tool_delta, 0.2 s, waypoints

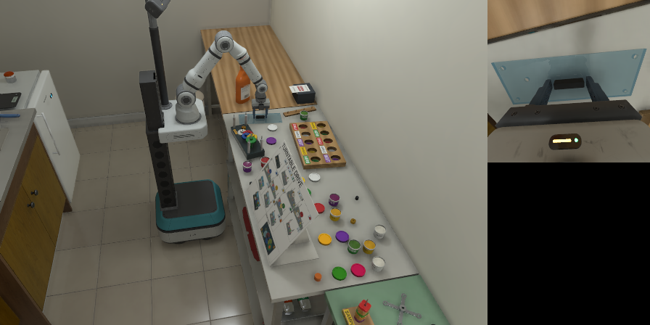R 124 1440 2035, 1 100 0, 100 -1 8, 68. Base. Camera 1462, 1 67 74, 100 -1 0

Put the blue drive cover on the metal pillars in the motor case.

R500500500500500500483 B500500500
